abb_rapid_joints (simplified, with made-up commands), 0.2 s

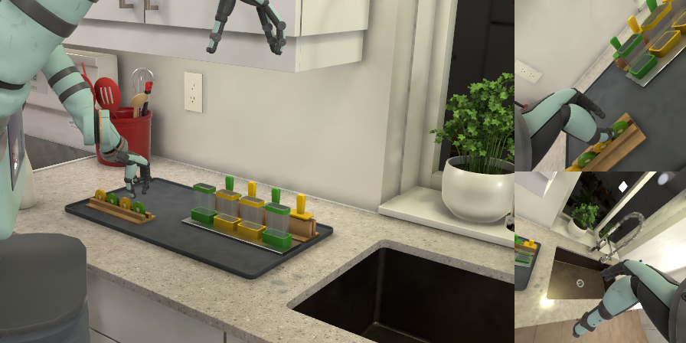R joints 137 45 -92 100 -106 93 -124, 405 14 463, 0 0 -100, 100 0 0, 81, tips 13 -10 103, 18 89 104, 3 90 105. L joints -11 112 -39 128 27 -51 138, 278 512 72, 4 2 -100, -77 -63 -4, 12, tips 13 -22 105, 13 -56 106, 5 -36 63. Torso joints 382. Base. Camera 174 -921 563, 25 92 -29, 97 -26 2
T_ROB_R: MoveAbsJ [137.4,44.5,-91.8,100.1,-106.2,92.7,-124.4], v10, fine, tool0;
T_ROB_R: g_MoveTo 80.6;
T_ROB_R: Set_thumb [12.6,-10.3,103.3];
T_ROB_R: Set_index [17.8,89.0,104.3];
T_ROB_R: Set_middle [3.4,89.6,105.3];
T_ROB_L: MoveAbsJ [-10.7,112.0,-39.4,127.6,26.8,-51.1,137.9], v10, fine, tool0;
T_ROB_L: g_MoveTo 11.9;
T_ROB_L: Set_thumb [12.9,-21.8,104.6];
T_ROB_L: Set_index [12.9,-56.2,105.8];
T_ROB_L: Set_middle [5.1,-36.4,62.7];
Set_torso [381.9];
Set_base [0.0,0.0,0.0];

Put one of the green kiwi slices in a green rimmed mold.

T_ROB_L: MoveAbsJ [-10.6,112.0,-39.4,127.6,26.9,-51.1,137.8], v10, fine, tool0;
T_ROB_L: Set_thumb [12.8,-21.6,104.7];
T_ROB_L: Set_index [12.8,-56.2,105.8];
T_ROB_L: Set_middle [5.0,-36.3,63.2];
Set_base [-0.1,0.1,0.0];
